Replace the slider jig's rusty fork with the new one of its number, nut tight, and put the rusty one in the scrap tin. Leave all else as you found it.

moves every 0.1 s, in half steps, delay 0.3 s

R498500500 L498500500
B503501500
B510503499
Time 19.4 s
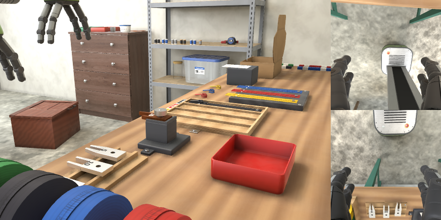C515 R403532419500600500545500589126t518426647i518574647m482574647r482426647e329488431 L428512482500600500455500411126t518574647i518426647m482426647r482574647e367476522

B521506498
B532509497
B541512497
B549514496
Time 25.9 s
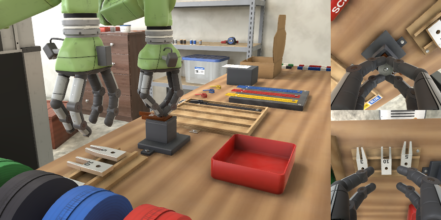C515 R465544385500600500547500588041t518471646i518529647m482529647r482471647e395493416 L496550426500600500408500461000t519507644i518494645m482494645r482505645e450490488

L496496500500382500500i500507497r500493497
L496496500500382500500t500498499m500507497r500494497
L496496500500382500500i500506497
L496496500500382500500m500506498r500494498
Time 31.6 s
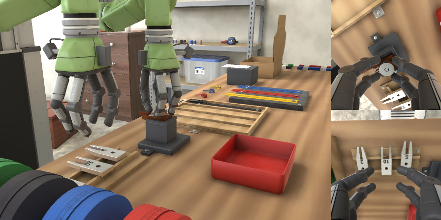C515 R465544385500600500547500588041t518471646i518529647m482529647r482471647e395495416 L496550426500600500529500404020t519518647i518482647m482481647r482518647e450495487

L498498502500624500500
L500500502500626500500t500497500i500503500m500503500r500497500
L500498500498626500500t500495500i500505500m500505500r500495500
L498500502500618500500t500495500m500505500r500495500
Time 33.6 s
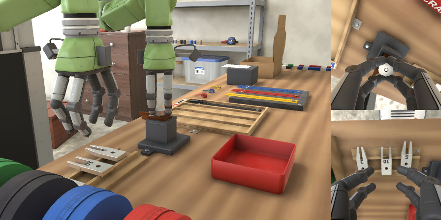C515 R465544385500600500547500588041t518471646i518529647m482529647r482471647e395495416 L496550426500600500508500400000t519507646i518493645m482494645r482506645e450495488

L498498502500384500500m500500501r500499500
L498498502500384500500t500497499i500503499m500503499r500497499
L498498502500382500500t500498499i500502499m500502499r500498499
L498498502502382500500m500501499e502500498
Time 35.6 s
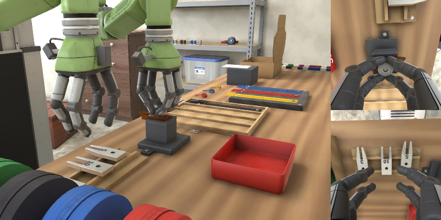C515 R465544385500600500547500588041t518471646i518529647m482529647r482471647e395495416 L496550426500600500411500545000t519508646i518492646m482492646r482507645e451504486

Lt500502500i500494500m500496500r500504500
L500498502498508500500i500499500m500499500r500501500
L500498500500550500500
L498500500500596500500m500501500
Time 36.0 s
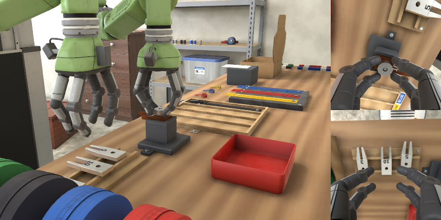C515 R465544385500600500547500588041t518471646i518529647m482529647r482471647e395495416 L496550426500600500403500525021t519518647i518482647m482482647r482518647e451504486

L498500500500620500500
L498500502500624500500
L500498502500626500500
L498500502500626500500
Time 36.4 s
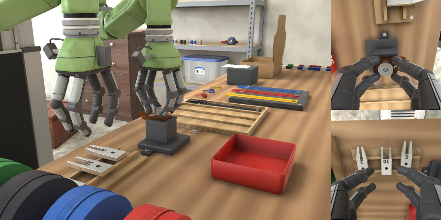C515 R465544385500600500547500588041t518471646i518529647m482529647r482471647e395495416 L496550426500600500423500564021t519518647i518481647m482481647r482519647e451504486

L498500502500626500500
L500498500500624500500
L500498502500624500500
L500498502500626500500
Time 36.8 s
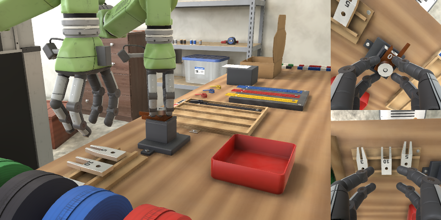C515 R465544385500600500547500588041t518471646i518529647m482529647r482471647e395495416 L496550426500600500513500599021t519518647i518482647m482482647r482519647e451502487

L498500502500626500500
L498500500500626500500
L498500500500626500500
L498500502500626500500
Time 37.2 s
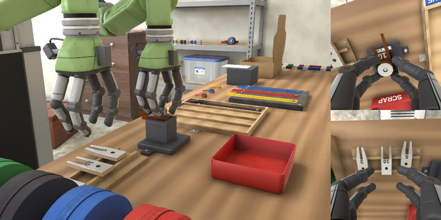C515 R465544385500600500547500588041t518471646i518529647m482529647r482471647e395495416 L496550426500600500579500561021t519518647i518482647m482482647r482519647e451501487

L498498502500626500500
L498498502500624500500
L500498500498624500500
L500500502498626500500
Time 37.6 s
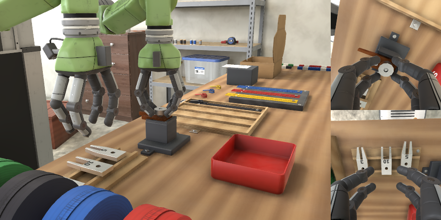C515 R465544385500600500547500588041t518471646i518529647m482529647r482471647e395495416 L496550426500600500597500476021t519518647i518482647m482482647r482519647e450499487

L500500502500626500500
L498498502500624498500
L498498500500624500500
L498498500500626500500
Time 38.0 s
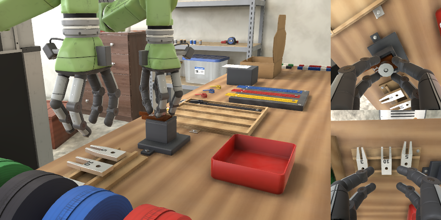C515 R465544385500600500547500588041t518471646i518529647m482529647r482471647e395495416 L496550426500600500531500405021t519518647i518482647m482482647r482519647e450496487

L498500502500626500500
L498500502500626500500t500497500i500503500m500503500r500496500
L498500502500624500500t500495500i500505500m500506500r500494500
L498498502498616500500t500495500i500505500
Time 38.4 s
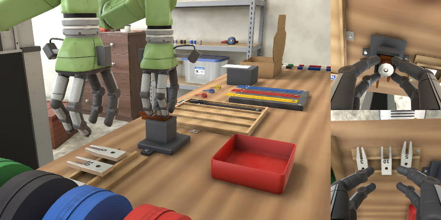C515 R465544385500600500547500588041t518471646i518529647m482529647r482471647e395495416 L496550426500600500455500411021t519518647i518482647m482482647r482519647e450494487

L500498502498576500500t500495500i500505500m500506500r500494500
L498500502500530500500t500499499i500502499m500502499r500498499
Lt500496498i500506497m500506497r500493497
L500498500t500493497i500510496m500510495r500490495
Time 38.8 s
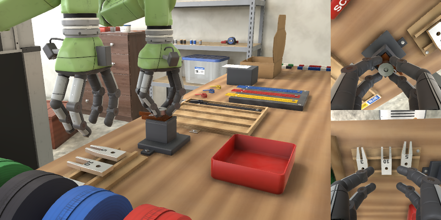C515 R465544385500600500547500588041t518471646i518529647m482529647r482471647e395495416 L496550426500600500403500477011t519513647i518486647m482487647r482513647e450491488

L500498500500492500500t500497499i500505498m500505498r500495498
L500498500500454500500t500496499i500504499
L498496502500412500500i500505498m500504499r500495498
L498498502500388500500t499495499i500506498m500506498r500493498
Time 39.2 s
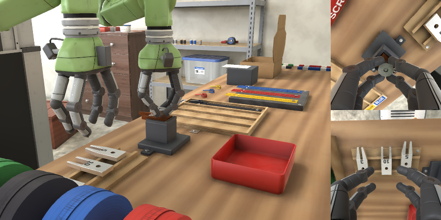C515 R465544385500600500547500588041t518471646i518529647m482529647r482471647e395495416 L496550426500600500402500479004t519511646i518490645m482492645r482508645e450491488

L498498500500384500500t499494498i500507497m500508497r500492497
L498498500500382498500t499494498i500508497m500509497r500491497
L498498502500382498500t500493497i500509496m500510496r500490496
L500498502500384500500
